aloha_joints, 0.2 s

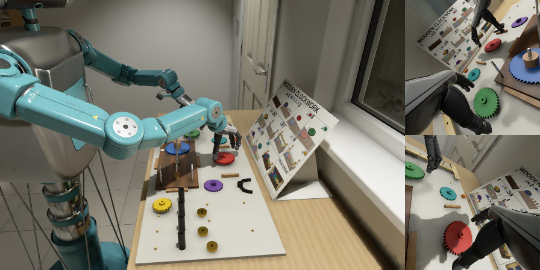R joints 65 8 -61 58 51 -55 2, 613 -7 60, 0 0 -100, 76 64 0, 94, tips 15 -8 124, 24 101 126, 6 102 125. L joints 37 49 -44 110 42 -64 26, 495 231 59, 0 0 -100, -94 34 0, 86, tips 15 4 124, 24 -97 125, 6 -97 125. Torso joints 361. Base. Camera 480 -863 564, 5 89 -45, 100 -6 -1
[0.653, 0.853, -0.762, 1.912, 0.725, -1.118, 0.456, 0.89, 0.015, 0.004, 0.124, 0.024, -0.097, 0.125, 0.006, -0.097, 0.125, 1.133, 0.131, -1.064, 1.010, 0.889, -0.968, 0.033, 0.98, 0.015, -0.008, 0.124, 0.024, 0.101, 0.126, 0.006, 0.102, 0.125, 0.361, 0.000, 0.000, 0.000]

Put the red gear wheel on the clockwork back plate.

[0.653, 0.853, -0.761, 1.912, 0.725, -1.118, 0.456, 0.89, 0.015, 0.004, 0.124, 0.024, -0.097, 0.125, 0.006, -0.097, 0.125, 1.125, 0.115, -1.068, 0.990, 0.879, -0.952, 0.033, 0.98, 0.015, -0.008, 0.125, 0.023, 0.102, 0.126, 0.006, 0.102, 0.125, 0.361, 0.000, 0.000, 0.000]
